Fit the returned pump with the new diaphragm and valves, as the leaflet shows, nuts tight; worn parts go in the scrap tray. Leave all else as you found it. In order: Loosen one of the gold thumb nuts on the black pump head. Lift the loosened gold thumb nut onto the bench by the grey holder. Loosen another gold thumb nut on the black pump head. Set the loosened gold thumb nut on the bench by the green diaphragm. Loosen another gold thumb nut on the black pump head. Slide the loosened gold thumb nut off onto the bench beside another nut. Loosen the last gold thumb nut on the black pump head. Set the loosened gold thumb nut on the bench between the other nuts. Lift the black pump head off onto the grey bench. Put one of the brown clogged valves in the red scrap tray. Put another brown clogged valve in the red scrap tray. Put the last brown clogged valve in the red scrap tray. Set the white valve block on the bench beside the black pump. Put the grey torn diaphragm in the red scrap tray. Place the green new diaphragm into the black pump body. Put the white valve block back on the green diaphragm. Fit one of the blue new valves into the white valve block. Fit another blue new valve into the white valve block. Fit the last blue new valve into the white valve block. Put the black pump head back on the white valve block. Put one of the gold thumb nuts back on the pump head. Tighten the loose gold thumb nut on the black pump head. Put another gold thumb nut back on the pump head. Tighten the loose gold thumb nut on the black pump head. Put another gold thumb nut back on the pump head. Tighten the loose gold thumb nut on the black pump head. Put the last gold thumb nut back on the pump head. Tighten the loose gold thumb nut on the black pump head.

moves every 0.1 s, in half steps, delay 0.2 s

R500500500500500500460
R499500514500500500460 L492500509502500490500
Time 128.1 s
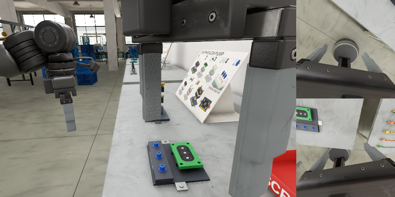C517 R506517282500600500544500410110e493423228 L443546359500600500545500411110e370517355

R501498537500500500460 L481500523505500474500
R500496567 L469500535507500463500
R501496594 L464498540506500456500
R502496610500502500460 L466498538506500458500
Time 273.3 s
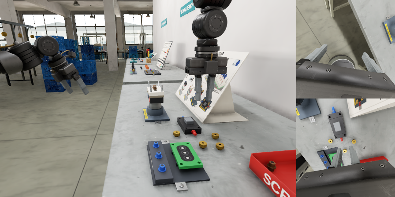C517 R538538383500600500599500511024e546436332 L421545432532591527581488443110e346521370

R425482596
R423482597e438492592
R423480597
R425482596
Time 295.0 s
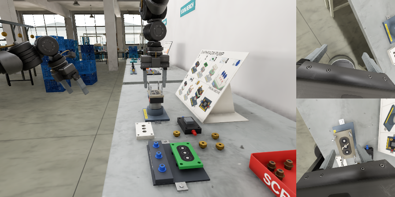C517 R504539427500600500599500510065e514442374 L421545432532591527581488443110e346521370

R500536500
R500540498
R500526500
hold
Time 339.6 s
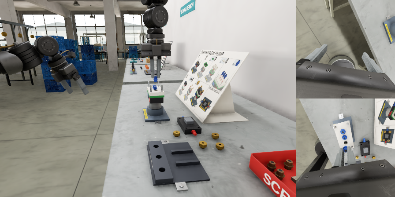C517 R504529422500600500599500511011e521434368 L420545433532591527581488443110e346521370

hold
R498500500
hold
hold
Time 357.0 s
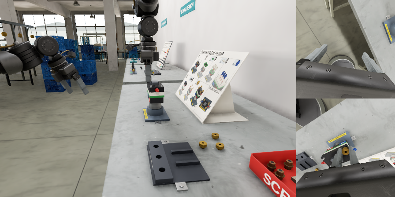C517 R497534437500600500523500597020e502443381 L421545432532591527581488443110e347521370

R500500500500622500500e500496502
R500500500500622500500e500500500
R500500500500624500500e500500500
R500500500500624500500e500500500
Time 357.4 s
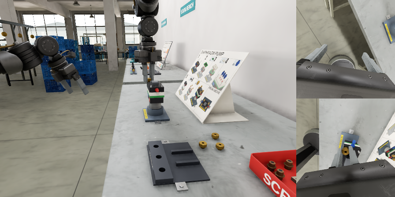C517 R497534437500600500589500545020e502443381 L421545432532591527581488443110e346521370

R500500500500624500500e500500500
R500500500500618500510
R500500500500576500506
R500500500500530500500
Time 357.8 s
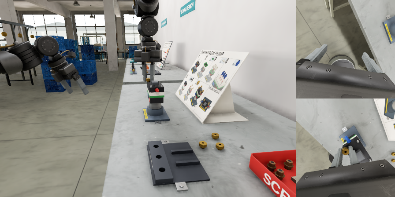C517 R497534437500600500592500461020e502443381 L421545432532591527581488443110e346521370

hold
R500500498500500500500
hold
R500500500500492500500
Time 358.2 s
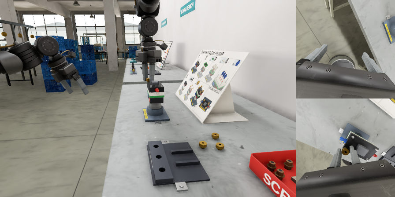C517 R497534437500600500573500432026e502444381 L421545432532591527581488443110e346521370

R500500500500450500500
R500498500500404500500
R500498500500380500500
R500498500500374500500e499470508
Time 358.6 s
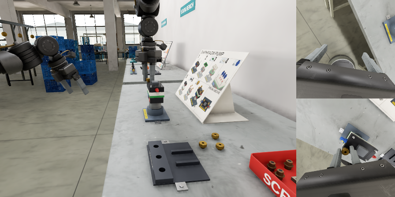C517 R497534437500600500582500442026e502444381 L421545432532591527581488443110e346521370

R498500500500372500500
R500498500500372500500
R500500500500372500500
R500500500500374500500
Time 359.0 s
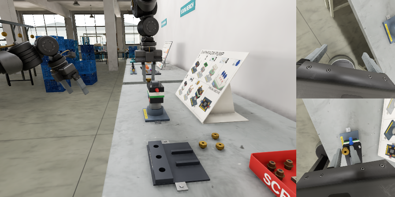C517 R497534437500600500597500525026e502439382 L421545432532591527581488443110e346521370

R500500500500374500500
R500500500500374500500e498492502
R500498500502372500500e507502497
R500500498500374500500e503502496
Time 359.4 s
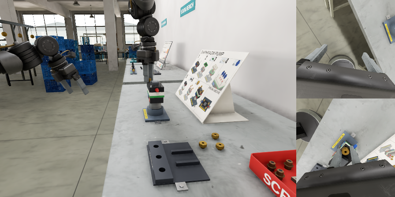C517 R497534437500600500540500591026e500434383 L421545432532591527581488443110e346521370

R502500500500372500500e498498500
R500500500500372500500e498500500
R500500500502374500500e504496499
R500500500502374500500e504498499
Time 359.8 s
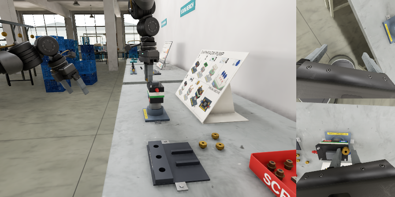C517 R497534437500600500453500588026e501434383 L421545432532591527581488443110e347521370

R500500500500374500500e498502500
R500500500500374500500e498500500
R500500500500372500500e498498500
R500500498500374500500e502502498
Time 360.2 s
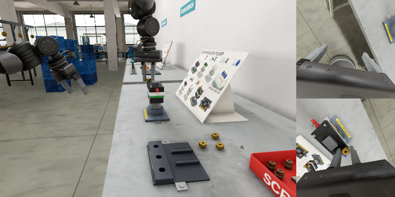C517 R497534437500600500402500519026e501434383 L421545432532591527581488443110e346521370

R500498500500374500500e500502498
R500500500500374500500e498500500
R500500500500372500500e498500500
R500500500500372500500
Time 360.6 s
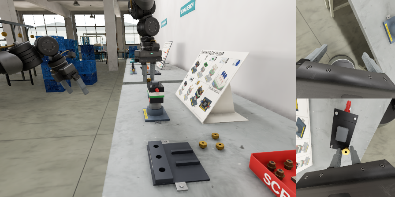C517 R497534437500600500424500436026e501434383 L421545432532591527581488443110e346521370

R500500500500372500500
R500498500500380500473
R498498498500422500500
hold
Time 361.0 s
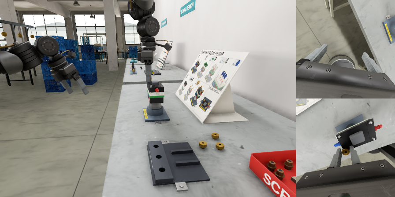C517 R497534437500600500503500400026e500431384 L421545432532591527581488443110e346521370

hold
R500500498500500500500
hold
hold
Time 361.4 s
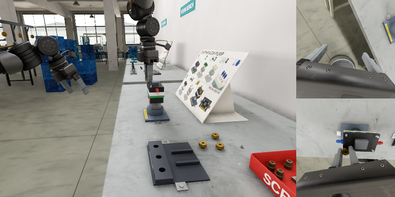C517 R497534437500600500537500407021e499429384 L421545433532591527581488443110e346521370

hold
R500500500500550500500
R500500500500600500500
R500500500500626500500
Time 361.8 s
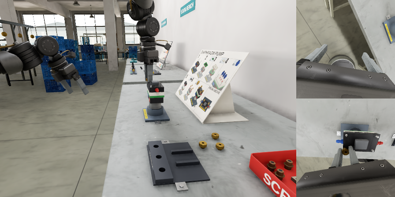C517 R497534437500600500538500407021e499429384 L421545432532591527581488443110e346521370

R500498500500628500500
R500498500502628500500
R500498500500626500500
R500498500500628500500
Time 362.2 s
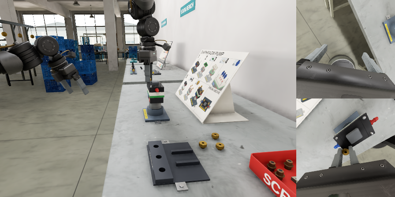C517 R497534437500600500461500408021e501434383 L421545432532591527581488443110e346521370

R500498500500628500500
R500498500500626500500
R500498500500626500500
R500498500500626500500e500510498
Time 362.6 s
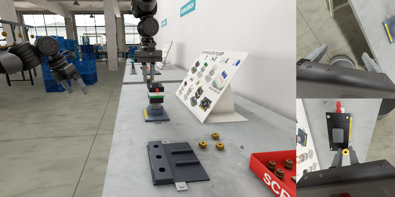C517 R497534437500600500404500473021e502440382 L421545432532591527581488443110e346521370

R502498500500628500500
R502498500500628498500e500500500
R502498500500628498500e500496500
R502498500500628500500e499494504
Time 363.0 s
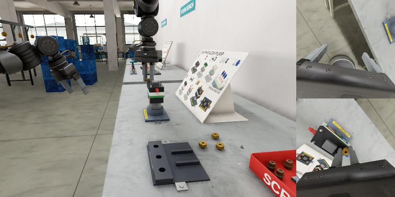C517 R497534437500600500419500558021e502443381 L421545432532591527581488443110e346521370

R502498500500626500500e500494502
R502498500500626500500e500496502
R502498500500626500500e500500502
R502498498500626500500e499500504
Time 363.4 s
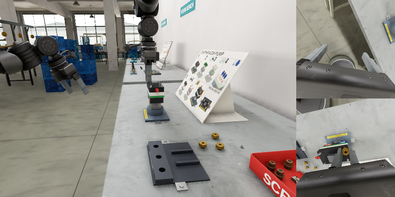C517 R497535437500600500495500600021e502443381 L421545432532591527581488443110e346521370

R502498498500628500500e499498504
R502498498500628500500e499498504
R502498498500626500500e502498500
R500498498500626500500e502498500
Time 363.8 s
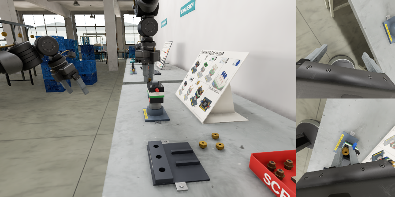C517 R497535437500600500575500566021e502443381 L421545433532591527581488443110e346520370

R500498498500628500500e500502502
R500498498500628500500e497502504
R500498498500618500510
R500498498500576500506
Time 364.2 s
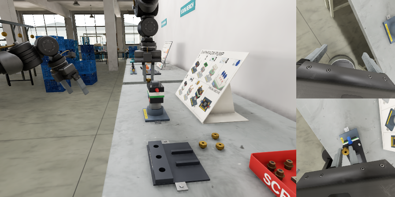C517 R497535437500600500598500482021e502443381 L421545433532591527581488443110e346521370

hold
hold
R498500500500492502500
R498500500500450500500
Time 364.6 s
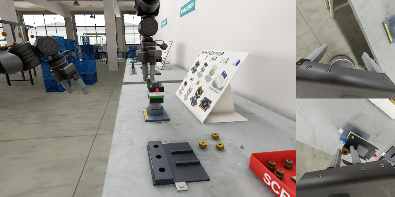C517 R497534437500600500573500432027e502444381 L421545432532591527581488443110e346521370

R500500500500404500500e501478504
R500500500500378500500
R500498500500374500500
R500498500500374500500
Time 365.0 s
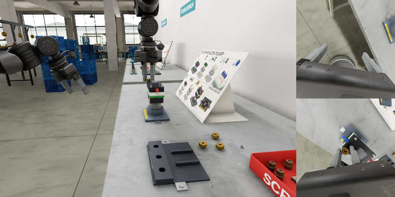C517 R497535437500600500592500460027e502443381 L421545432532591527581488443110e346521370

R500500500500372500500
R500500500500374500500e495466507
R500500500500372500500
R500498500500374500500e498484502
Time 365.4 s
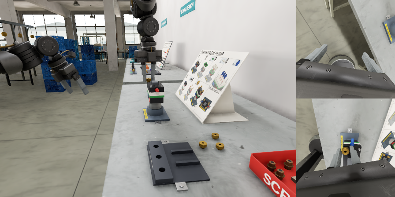C517 R497534437500600500589500546027e502438382 L421545432532591527581488443110e346521370

R498498500500374500500e502502498
R500500498500374500500e502502498
R502500500500374500500e498496500
R500500500500372500500e500502498
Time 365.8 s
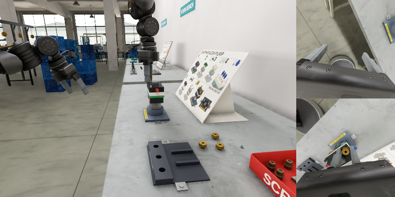C517 R497534437500600500519500598027e501434383 L420545432532591527581488443110e346521370

R500500502500372500500
R500500500500372500500e500500498
R500498500500372500500e500500500
R500500498500374500500e503500496
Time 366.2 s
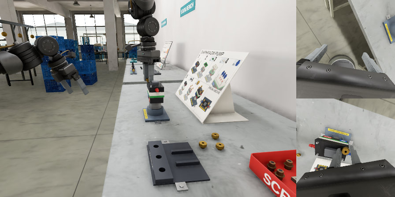C517 R497534437500600500435500576027e501434383 L421545432532591527581488443110e346521370

R500500500502374500500e504498499
R500500500500372500500e500500498
R500500500500372500500e500500500
R498500500500372500500e500500500
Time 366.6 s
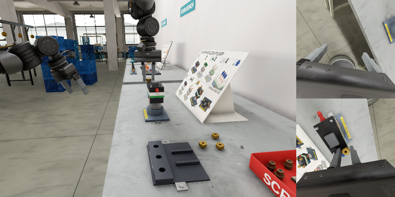C517 R497534437500600500400500497027e501433383 L421545432532591527581488443110e346521370

R500498500500372500500e500498500
R500500500500372500500e498498500
R500500500500372500500
R500500500500374500500
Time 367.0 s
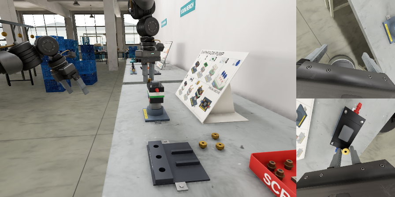C517 R497534437500600500440500420027e501433383 L421545432532591527581488443110e346521370

R500498500500380500473
R498498500500424500500
R498500498500470500500
hold
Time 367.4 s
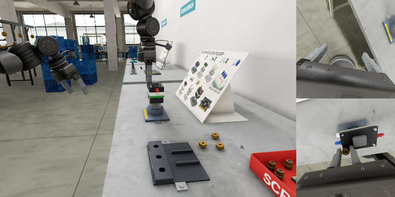C517 R497534437500600500524500403027e499429384 L421545432532591527581488443110e346521370

hold
hold
R500500500500550500500
R500500500500600500500
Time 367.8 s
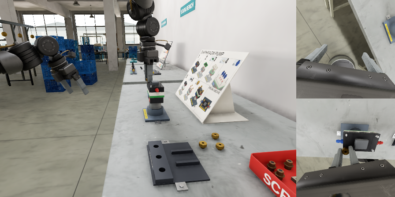C517 R497534437500600500537500407021e499428384 L421545432532591527581488443110e346521370

R500500500500626500500
R500500500500628500500
R500500500500628500500
R500500500500626500500
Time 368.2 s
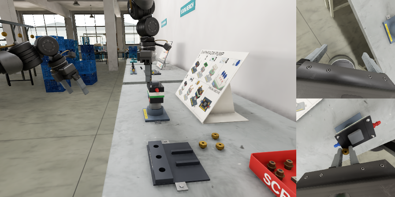C517 R497534437500600500472500404021e500432383 L421545432532591527581488443110e346521370

R500500500500628500500
R500500500500626500500
R500500500502628500500
R500500500502628500500
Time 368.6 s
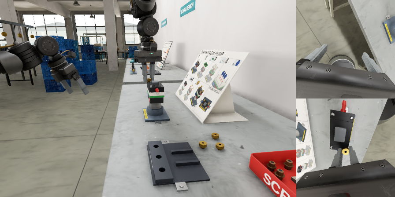C517 R497534437500600500407500462021e501438382 L421545432532591527581488443110e346521370

R500500500500626500500
R500500500500626500500e498506500
R500500500500626500500e500496498
R500500500500626500500e500494502
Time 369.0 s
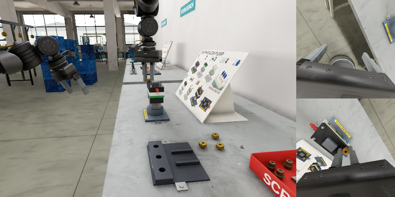C517 R497534437500600500413500549021e502443381 L421545432532591527581488443110e346521370

R502500500500628500500
R502500500500628500500e500500498
R502500500500626500500e500498500
R502500500500626500500e500496502
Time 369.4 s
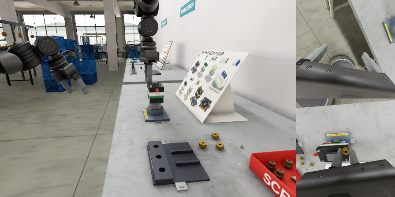C517 R497534437500600500484500599021e502443381 L421545432532591527581488443110e346521370

R502500500500628500500e500498500
R502500498500628500500e502498502
R500500498500626500500e502502502
R500500498500626500500e502502502
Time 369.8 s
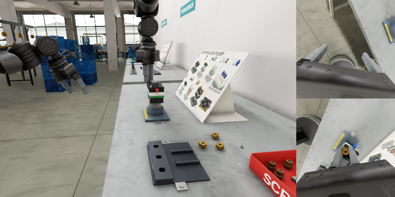C517 R497535437500600500567500574021e502443381 L421545432532591527581488443110e346521370

R500500498500628500500e500502502
R500500498500628500500e499500504
R500500498500626500500e499500504
R500500498500618500510
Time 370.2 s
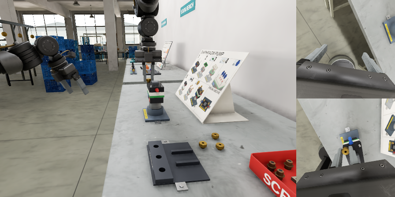C517 R497535437500600500600500494021e502443381 L421545432532591527581488443110e346521370

R500500498500578500506
hold
hold
hold
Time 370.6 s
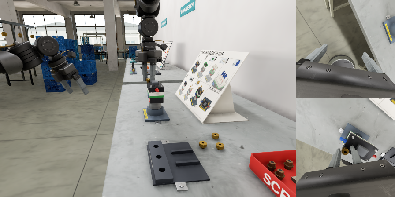C517 R497535437500600500574500432030e502444381 L421545432532591527581488443110e346521370

R500500502500500500500
R500500502500492500500
R500500500500450500500
R500500500500404500500
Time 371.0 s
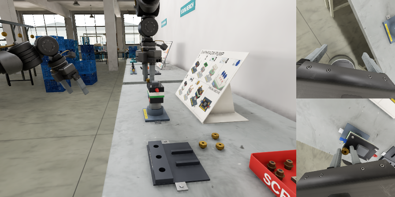C517 R497535437500600500574500432027e502445381 L421545432532591527581488443110e346521370

R500500500500378500500e501472506
R500498500500374500500
R500498498500374500500
R500498500500374500500
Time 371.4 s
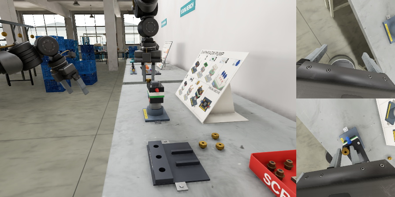C517 R497535437500600500600500492027e502442381 L421545432532591527581488443110e346521370

R500500500500374500500
R500500498500374500500
R500500498500372500500e497482504
R500500500500374500500e496490501
